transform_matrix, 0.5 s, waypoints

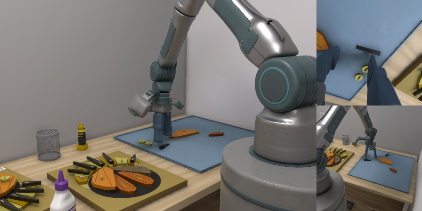R 568 62 37, -6 10 -99, -58 81 11, 72. Base. Camera -544 663 472, 86 -46 -24, -47 -88 0
matrix: -0.815 -0.576 -0.061 0.568 -0.579 0.810 0.097 0.062 -0.006 0.115 -0.993 0.037; gripper: 0.072
base: 0.000 0.000 0.000

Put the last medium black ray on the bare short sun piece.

matrix: -0.815 -0.576 -0.061 0.568 -0.579 0.810 0.097 0.061 -0.006 0.115 -0.993 0.030
